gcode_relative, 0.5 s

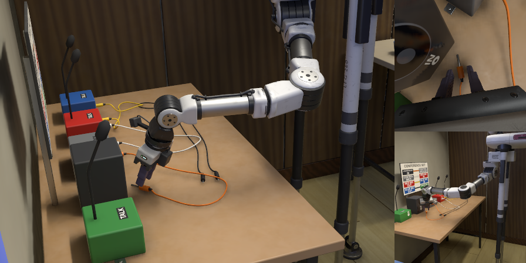R 791 234 39, 30 -29 -91, -68 -73 1, 30. Base. Camera 983 1431 703, -25 -88 -41, -95 30 -5

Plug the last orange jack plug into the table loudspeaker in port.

G91 G1 X0.1 Y1.1 Z-12.4 A-0.2 B-0.5 C-1.5 S29.7
